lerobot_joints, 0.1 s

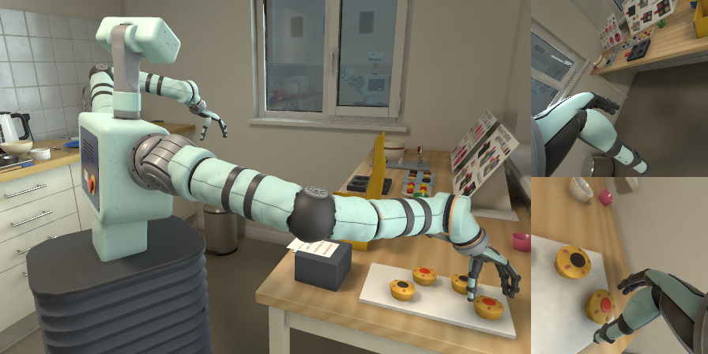R joints 44 74 -36 55 77 -59 31, 548 -658 63, -8 -19 -98, 91 -41 0, 71, tips 13 -2 105, 18 81 105, 3 81 105. L joints 5 123 6 122 108 -54 60, 439 349 253, 0 0 -100, -100 0 0, 81, tips 13 10 103, 18 -89 104, 3 -90 105. Torso joints 247. Base. Camera -186 -941 515, 53 79 -29, 83 -56 -2
{"right_j1.pos": 43.9, "right_j2.pos": 73.9, "right_j3.pos": -35.5, "right_j4.pos": 54.8, "right_j5.pos": 76.6, "right_j6.pos": -58.6, "right_j7.pos": 31.1, "right_grip.pos": 87, "right_thumb_x.pos": 12.5, "right_thumb_y.pos": -2.5, "right_thumb_z.pos": 104.9, "right_index_x.pos": 17.9, "right_index_y.pos": 80.7, "right_index_z.pos": 105.3, "right_middle_x.pos": 3.5, "right_middle_y.pos": 80.6, "right_middle_z.pos": 105.1, "left_j1.pos": 4.9, "left_j2.pos": 122.8, "left_j3.pos": 6.3, "left_j4.pos": 122.2, "left_j5.pos": 108.0, "left_j6.pos": -54.4, "left_j7.pos": 60.1, "left_grip.pos": 100, "left_thumb_x.pos": 12.7, "left_thumb_y.pos": 10.3, "left_thumb_z.pos": 103.3, "left_index_x.pos": 17.8, "left_index_y.pos": -89.0, "left_index_z.pos": 104.3, "left_middle_x.pos": 3.4, "left_middle_y.pos": -89.5, "left_middle_z.pos": 105.3, "t1.pos": 247.5, "forward.pos": 0.0, "left.pos": 0.0, "turn_left.pos": 0.0}

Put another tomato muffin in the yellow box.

{"right_j1.pos": 43.8, "right_j2.pos": 74.0, "right_j3.pos": -35.6, "right_j4.pos": 55.2, "right_j5.pos": 76.4, "right_j6.pos": -58.7, "right_j7.pos": 31.6, "right_grip.pos": 87, "right_thumb_x.pos": 12.6, "right_thumb_y.pos": -2.4, "right_thumb_z.pos": 105.0, "right_index_x.pos": 17.7, "right_index_y.pos": 80.4, "right_index_z.pos": 105.6, "right_middle_x.pos": 3.5, "right_middle_y.pos": 80.6, "right_middle_z.pos": 105.4, "left_j1.pos": 4.8, "left_j2.pos": 122.8, "left_j3.pos": 6.3, "left_j4.pos": 122.2, "left_j5.pos": 108.0, "left_j6.pos": -54.4, "left_j7.pos": 60.1, "left_grip.pos": 100, "left_thumb_x.pos": 12.7, "left_thumb_y.pos": 10.3, "left_thumb_z.pos": 103.3, "left_index_x.pos": 17.8, "left_index_y.pos": -89.0, "left_index_z.pos": 104.3, "left_middle_x.pos": 3.5, "left_middle_y.pos": -89.5, "left_middle_z.pos": 105.3, "t1.pos": 247.5, "forward.pos": 0.0, "left.pos": -0.1, "turn_left.pos": 0.0}
